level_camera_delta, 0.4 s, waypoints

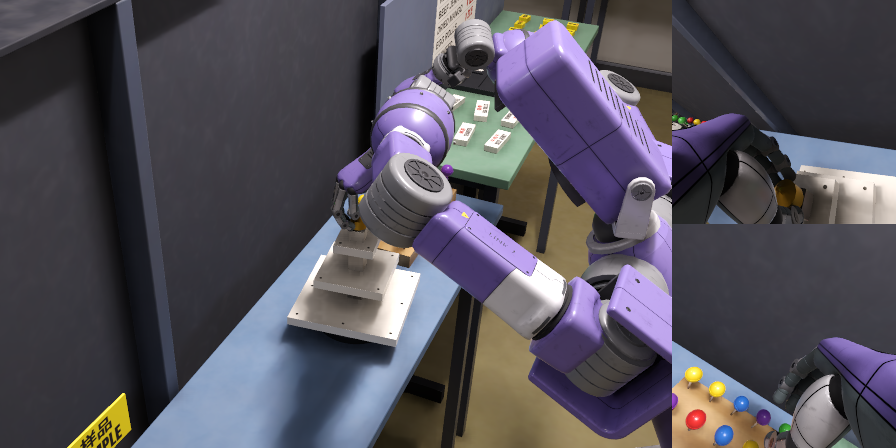R 157 762 1474, 0 100 0, -90 0 44, 28, tips 15 25 124, 24 68 125, 6 68 125, -10 40 66. L 49 763 1166, 0 100 1, 91 0 42, 23, tips 15 -27 124, 24 -65 125, 6 -65 125, -10 -40 66. Camera 980, 1 55 83, 100 -2 0

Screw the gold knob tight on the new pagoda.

R500500500500500501501t500500500i500500501m500500501r500500500 L501500501499518499479t503468488i498515495m499517493r500500497
